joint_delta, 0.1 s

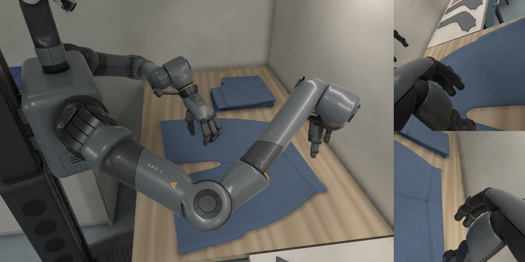R joints 39 59 -13 89 83 -81 -23, 638 -337 175, 0 1 -100, 71 71 1, 52, tips 17 13 124, 27 81 125, 6 81 125, -16 81 121. L joints 55 39 -58 132 58 -72 23, 400 -90 132, 1 1 -100, -31 95 1, 52, tips 17 -13 124, 27 -81 125, 6 -81 124, -16 -81 121. Torso joints 571. Base. Camera 76 -790 705, 33 74 -58, 90 -44 -4

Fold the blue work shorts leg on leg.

R524479484437517489414499t500500500i500500499m500500500r500500500 L516446464466506522453501t500500500i500500500m500500500r500500500 B500500500
